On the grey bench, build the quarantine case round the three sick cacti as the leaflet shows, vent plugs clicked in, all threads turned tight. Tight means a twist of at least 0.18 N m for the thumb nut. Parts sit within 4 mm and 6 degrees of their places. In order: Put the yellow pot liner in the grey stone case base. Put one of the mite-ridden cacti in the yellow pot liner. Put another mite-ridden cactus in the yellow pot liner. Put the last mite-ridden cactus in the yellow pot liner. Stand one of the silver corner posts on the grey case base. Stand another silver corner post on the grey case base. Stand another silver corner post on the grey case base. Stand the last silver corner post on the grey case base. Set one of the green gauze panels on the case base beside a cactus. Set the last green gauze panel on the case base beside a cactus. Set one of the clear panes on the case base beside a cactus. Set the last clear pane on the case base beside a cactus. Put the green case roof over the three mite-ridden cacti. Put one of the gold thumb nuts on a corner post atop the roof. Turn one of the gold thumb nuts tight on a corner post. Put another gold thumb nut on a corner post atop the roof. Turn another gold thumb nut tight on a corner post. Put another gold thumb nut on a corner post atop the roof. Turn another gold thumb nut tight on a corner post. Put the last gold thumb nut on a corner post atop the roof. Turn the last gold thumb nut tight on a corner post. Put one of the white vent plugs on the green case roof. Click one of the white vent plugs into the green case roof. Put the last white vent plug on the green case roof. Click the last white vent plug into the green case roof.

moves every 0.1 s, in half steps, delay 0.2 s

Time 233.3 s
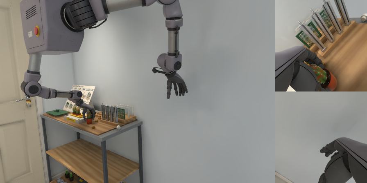C508 R550541497500600500566500575096t515488623i526605624m505606625r484606622l460602603e530425436 L398598588500600500417500444044t515483624i523424625m505424625r487423622l466423609e337524510

Lt501490498i500503499m500500499
Lt501492499l500501500
L500486500t500491499i499507500m500503500r500503500l501503500
L500464500i499509499m500504500
L500450500l501503500
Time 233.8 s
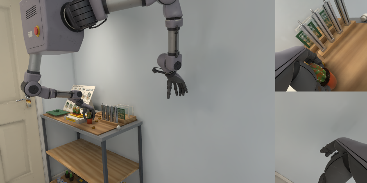C508 R550541497500600500566500575096t515488623i526605624m505606625r484606622l460602603e530425436 L398597587500600500417500443040t515479624i523424625m505424625r487427622l466427609e337524510

L500448502t501490499i499509499m500504500r500502500l500502500
L500460502
Lt502489498m500504499l500501500
L500496500
Li500505499m500505498l500501500
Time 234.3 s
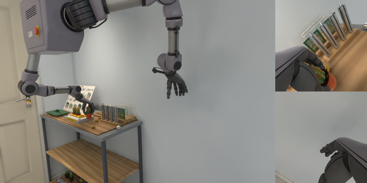C508 R549541497500600500566500575096t515488623i526605624m505606625r484606622l460602603e530425436 L398586588500600500417500444039t514480625i523427625m505425626r487431622l467430609e333523509

L500498500
L494498506
L476496524
L458494546
L442494560500500502500
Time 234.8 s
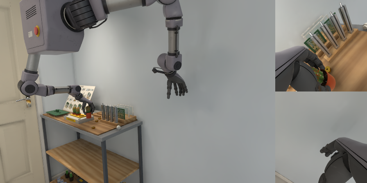C508 R550541497500600500566500575096t515488623i526605624m505606625r484606622l460602603e530425436 L397586588500600500417500443038t515479624i523428625m505425625r487431622l467431609e332522510

L438492566502500502500
L440492564502500502500
L444492558502500504500
L456494546
L468496532
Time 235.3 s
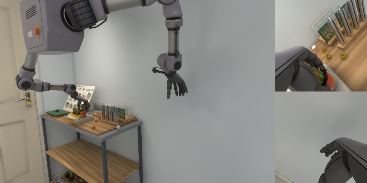C508 R549541497500600500566500575096t515488623i526605624m505606625r484606622l460602603e530425436 L382584604498600501417499444038t515479624i523428625m505425625r487431622l467431609e319515525

L484498516
Lt500490498m500506499
hold
hold
hold
